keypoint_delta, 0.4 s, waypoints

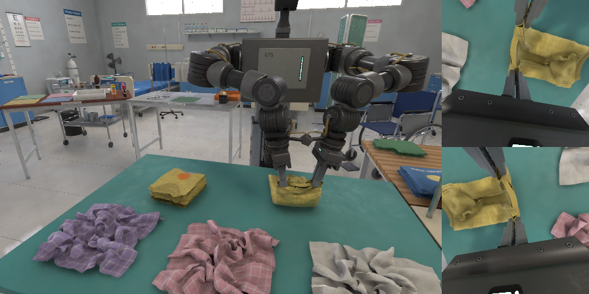R 193 388 672, 21 98 -2, -6 0 -100, 4. L 295 388 674, -21 98 1, 6 1 100, 5. Base. Camera 1277, 0 37 93, 100 0 0

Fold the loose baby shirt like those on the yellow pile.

R505479546500500481501498491 L505479543499502491499498482
